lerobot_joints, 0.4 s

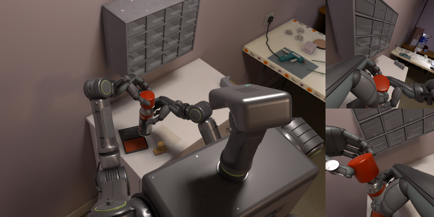R joints 11 0 121 24 -72 46, 619 -107 189, 25 77 -59, 95 -31 0, 55, tips 18 20 148, 25 92 149, 5 93 149, -15 87 145, -33 88 130. L joints 42 -9 98 41 -98 24, 619 -104 308, -35 -61 -71, -87 50 0, 54, tips 19 -21 148, 25 -92 149, 5 -93 150, -15 -86 144, -33 -89 130. Torso joints 872. Camera -179 347 1209, 57 -38 -73, -51 -86 5
{"right_j1.pos": 10.5, "right_j2.pos": 0.2, "right_j3.pos": 120.7, "right_j4.pos": 24.3, "right_j5.pos": -72.5, "right_j6.pos": 46.1, "right_grip.pos": 48, "right_thumb_x.pos": 17.9, "right_thumb_y.pos": 20.3, "right_thumb_z.pos": 147.9, "right_index_x.pos": 24.7, "right_index_y.pos": 92.5, "right_index_z.pos": 149.2, "right_middle_x.pos": 5.0, "right_middle_y.pos": 92.9, "right_middle_z.pos": 149.4, "right_ring_x.pos": -14.9, "right_ring_y.pos": 87.1, "right_ring_z.pos": 144.8, "right_little_x.pos": -33.1, "right_little_y.pos": 88.2, "right_little_z.pos": 130.3, "left_j1.pos": 42.3, "left_j2.pos": -9.4, "left_j3.pos": 98.4, "left_j4.pos": 40.9, "left_j5.pos": -98.0, "left_j6.pos": 23.7, "left_grip.pos": 47, "left_thumb_x.pos": 18.7, "left_thumb_y.pos": -20.7, "left_thumb_z.pos": 148.0, "left_index_x.pos": 24.8, "left_index_y.pos": -92.2, "left_index_z.pos": 149.5, "left_middle_x.pos": 4.9, "left_middle_y.pos": -93.2, "left_middle_z.pos": 149.6, "left_ring_x.pos": -14.9, "left_ring_y.pos": -86.3, "left_ring_z.pos": 144.2, "left_little_x.pos": -33.0, "left_little_y.pos": -88.7, "left_little_z.pos": 130.2, "t1.pos": 871.6}

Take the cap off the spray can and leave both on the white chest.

{"right_j1.pos": 10.6, "right_j2.pos": 0.3, "right_j3.pos": 120.9, "right_j4.pos": 24.3, "right_j5.pos": -72.6, "right_j6.pos": 46.2, "right_grip.pos": 35, "right_thumb_x.pos": 20.1, "right_thumb_y.pos": 52.1, "right_thumb_z.pos": 139.9, "right_index_x.pos": 23.6, "right_index_y.pos": 74.7, "right_index_z.pos": 146.2, "right_middle_x.pos": 5.5, "right_middle_y.pos": 81.2, "right_middle_z.pos": 146.5, "right_ring_x.pos": -14.6, "right_ring_y.pos": 84.5, "right_ring_z.pos": 144.4, "right_little_x.pos": -33.0, "right_little_y.pos": 88.8, "right_little_z.pos": 130.3, "left_j1.pos": 42.8, "left_j2.pos": -9.3, "left_j3.pos": 98.4, "left_j4.pos": 41.2, "left_j5.pos": -98.2, "left_j6.pos": 24.2, "left_grip.pos": 35, "left_thumb_x.pos": 20.5, "left_thumb_y.pos": -50.5, "left_thumb_z.pos": 140.9, "left_index_x.pos": 24.2, "left_index_y.pos": -73.9, "left_index_z.pos": 146.4, "left_middle_x.pos": 5.5, "left_middle_y.pos": -81.0, "left_middle_z.pos": 147.1, "left_ring_x.pos": -14.7, "left_ring_y.pos": -84.1, "left_ring_z.pos": 143.8, "left_little_x.pos": -32.9, "left_little_y.pos": -88.5, "left_little_z.pos": 130.2, "t1.pos": 871.8}
